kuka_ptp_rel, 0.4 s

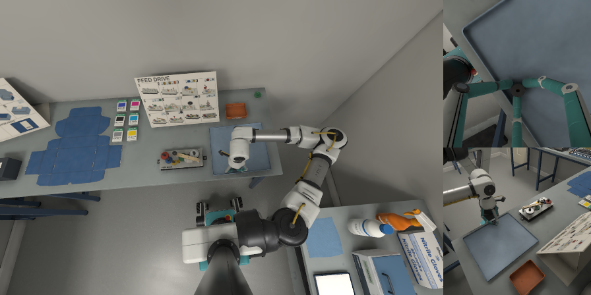R joints 86 48 -92 129 -101 87 -37, 346 -112 817, 1 0 -100, 48 -88 0, 20, tips 0 -15 199, 14 8 199, -16 9 199. Torso joints 290. Base. Camera 107 -14 1789, 36 -4 -93, -12 -99 0

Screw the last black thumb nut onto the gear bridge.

PTP_REL {A1 3.17, A2 -0.67, A3 2.76, A4 0.48, A5 4.87, A6 2.72, A7 0.74}
GRIP(5.2)
SET_middle({middle_x 0.9, middle_y -0.3, middle_z -0.3})
